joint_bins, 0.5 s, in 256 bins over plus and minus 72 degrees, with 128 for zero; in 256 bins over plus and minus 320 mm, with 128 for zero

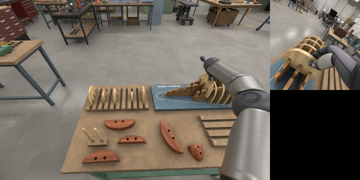R joints 111 40 36 45 -96 -60 109, 639 -501 197, 34 -8 -94, -4 -100 7, 7, tips 13 29 105, 21 48 106, 5 49 105, -8 36 47. Torso joints 834. Base. Camera 132 -5 648, 69 -2 -72, -3 -100 0

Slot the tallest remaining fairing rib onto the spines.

126 128 128 127 128 129 128 0 128 128 128 128 128 128 128 128 128 128 128 128 128 128 128 128
